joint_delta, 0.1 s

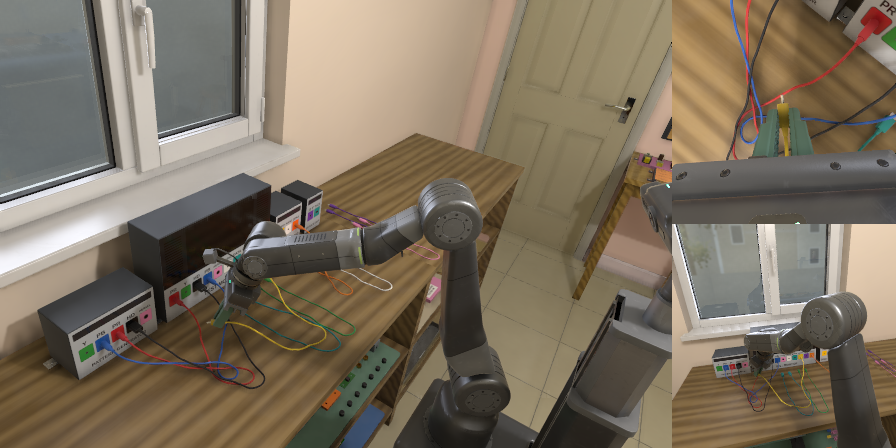R joints -31 28 78 7 50 -16, 584 261 107, 31 29 -91, 68 -73 0, 10. Torso joints 282. Base. Camera 7 811 851, 42 -74 -52, -83 -55 11

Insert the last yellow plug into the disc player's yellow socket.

R541466550491482522490 B500500500
